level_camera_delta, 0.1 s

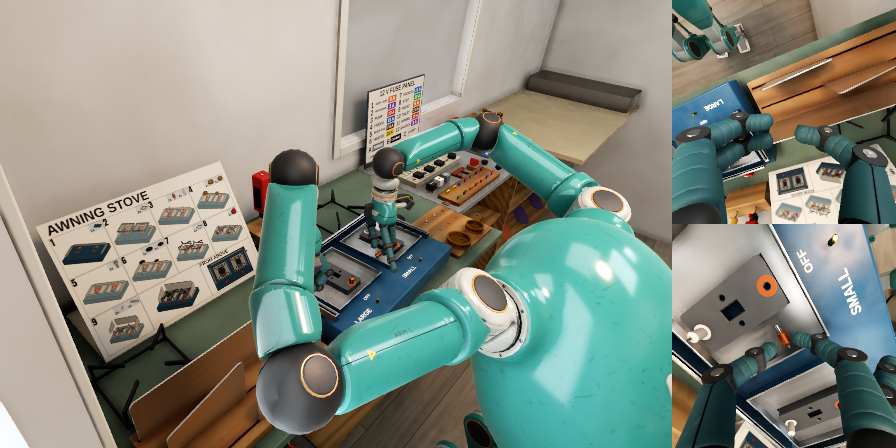R 137 655 893, 0 100 1, 39 1 -92, 60, tips 0 -17 145, 12 17 146, -12 104 128. L -47 528 572, 0 100 0, -90 0 -43, 20, tips 0 19 129, 12 -18 131, -12 -18 131. Base. Camera 752, 3 55 83, 100 -5 0

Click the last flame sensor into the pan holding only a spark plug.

R499512500500500500501t500500500i500500500m500501499 L500500500500500500501t500500500i500500500m500500500 B500500500
